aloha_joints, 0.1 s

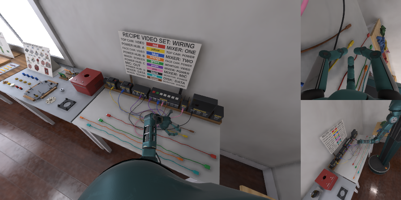R joints 20 15 78 -43 -70 157, 375 -311 43, -54 -66 -52, -83 34 43, 20, tips 0 -18 152, 16 9 152, -16 9 153. Torso joints 753. Base. Head -18 50. Camera 104 -24 794, 61 -20 -76, -30 -95 0
[0.353, 0.260, 1.353, -0.750, -1.227, 2.743, 0.13, 0.000, -0.018, 0.152, 0.016, 0.009, 0.152, -0.016, 0.009, 0.153, 0.753, 0.000, 0.000, 0.000, -0.308, 0.869]

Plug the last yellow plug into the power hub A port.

[0.400, 0.243, 1.366, -0.736, -1.191, 2.709, 0.14, 0.000, -0.018, 0.152, 0.015, 0.009, 0.152, -0.016, 0.010, 0.153, 0.753, 0.000, 0.000, 0.000, -0.308, 0.869]
